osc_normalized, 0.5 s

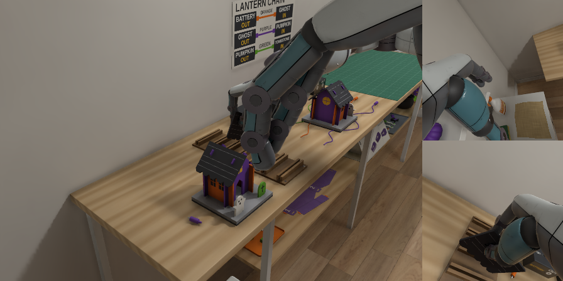R 833 -285 149, 11 -1 -99, 91 -40 11, 0, tips 22 46 153, 30 66 154, 6 65 155. L 504 545 525, 0 0 -100, -100 0 0, 119, tips 21 14 152, 30 -130 154, 6 -130 154. Base. Camera 528 810 667, 31 -83 -47, -94 -34 -2

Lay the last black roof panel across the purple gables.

[-0.196, 0.013, 0.030, 0.505, -0.210, -0.004, 1.00, 0.000, 0.000, 0.000, 0.000, 0.000, 0.000, 0.000, 0.000, 0.000, 0.000, 0.000, 0.000, 0.000, 0.000, 0.000, -1.00, 0.000, 0.000, 0.000, 0.000, 0.000, 0.000, 0.000, 0.000, 0.000, 0.000, 0.000, 0.000]
